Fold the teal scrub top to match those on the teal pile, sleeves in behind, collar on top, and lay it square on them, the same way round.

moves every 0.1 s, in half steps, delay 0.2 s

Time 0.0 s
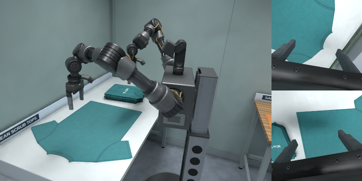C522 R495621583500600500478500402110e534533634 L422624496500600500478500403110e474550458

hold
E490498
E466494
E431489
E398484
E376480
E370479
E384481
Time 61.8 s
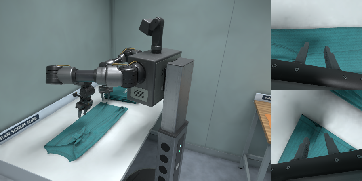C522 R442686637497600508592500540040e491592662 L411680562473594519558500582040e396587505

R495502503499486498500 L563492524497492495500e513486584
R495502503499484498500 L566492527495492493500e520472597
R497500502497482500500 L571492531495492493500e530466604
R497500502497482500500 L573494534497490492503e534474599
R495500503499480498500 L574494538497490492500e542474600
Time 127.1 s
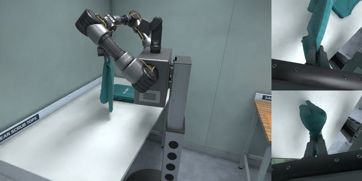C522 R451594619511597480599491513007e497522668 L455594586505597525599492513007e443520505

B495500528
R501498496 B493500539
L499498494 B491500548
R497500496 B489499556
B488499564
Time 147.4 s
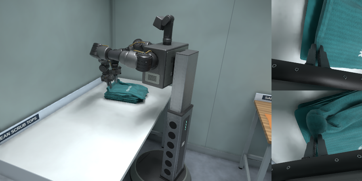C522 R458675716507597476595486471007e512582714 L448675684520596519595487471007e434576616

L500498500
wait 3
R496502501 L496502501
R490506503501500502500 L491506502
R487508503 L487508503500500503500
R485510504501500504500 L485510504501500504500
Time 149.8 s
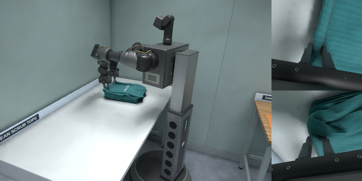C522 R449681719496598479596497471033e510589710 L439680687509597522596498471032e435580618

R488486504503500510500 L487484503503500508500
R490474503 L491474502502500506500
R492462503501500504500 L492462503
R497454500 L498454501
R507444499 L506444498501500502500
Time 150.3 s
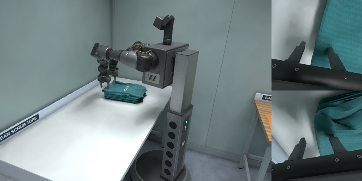C522 R445677720490598482596505471060e511588713 L435677688502597525596505471060e435577617

R516438495500500503500 L516438495501500504500
R527436492501500504500 L527438492502500506500
R533436490501500504500 L531438491e504444489
R531446491 L531448491500500503500e507452492
R527458492 L527458492
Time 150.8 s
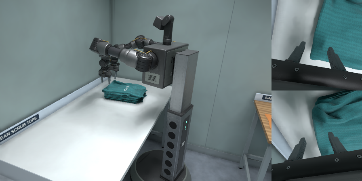C522 R448663719486598482595508471060e517575721 L438663687499597526595508471060e435567615

R515478493500500500500 L516476495
hold
hold
R500500500
hold
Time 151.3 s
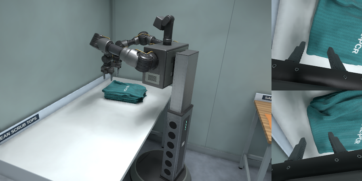C522 R453656718485597483595509471060e523567728 L443656685498597526595509471060e436559613

hold
hold
L502502499
hold
hold
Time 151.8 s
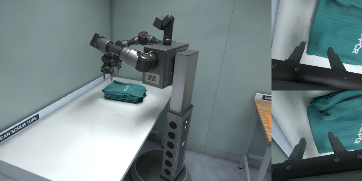C522 R453656718486597483595509471060e523567728 L443656685499597525595509471060e436560613

hold
R506490498500500500504 L506490498500500500504
R510482497500500500510 L510480497500500500510
R515472496 L515472496
R516468495500500500507 L518468496500500500511
R518464494 L519464495
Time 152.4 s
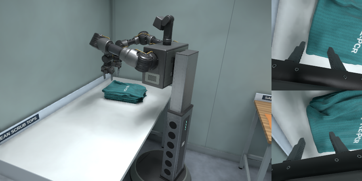C522 R453655717486597483595509471071e524566728 L444655685499597525595509471067e436558613

R521460494500500500507 L521460494500500500507
R522460493 L522460493
R522458493500500500508 L522458493500500500508
R522458493 L522458493
R523456494499500498507 L522456493500500500507
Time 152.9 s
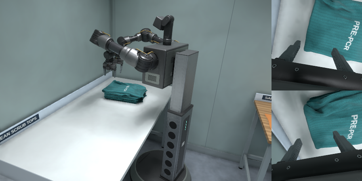C522 R458646716485597483595509471085e529559732 L448646684499597526595509471085e437552611

R522458493 L522458493
R521460494500500500506 L519460492500500500506
R519464492 L521462494
R518466494500500500504 L518466494499502498504
R516470495 L516472495
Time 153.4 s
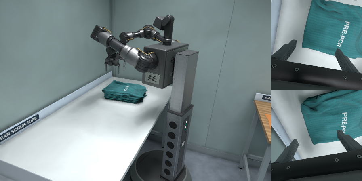C522 R463635714486597483595509471106e534552734 L454635682498597526595509471105e439545609

R512476496 L512476496500500500500
R507484499 L509486498
hold
R502500499
hold
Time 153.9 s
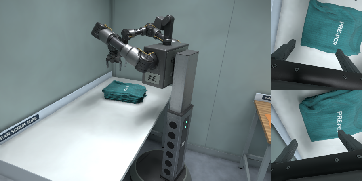C522 R467629713485597483595509471110e538548735 L457629681499597526595509471109e440540607

hold
R500500500
hold
hold
hold
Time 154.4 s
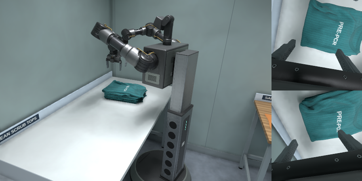C522 R467629713486597483595509471110e538548735 L457629681499597526595509471109e440540608

hold
hold
hold
hold
hold
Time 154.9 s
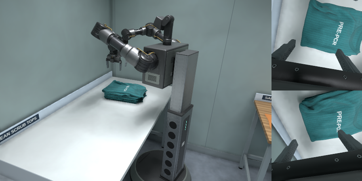C522 R467629713486597483595509471110e538548735 L457629681499597526595509471109e440540608

done
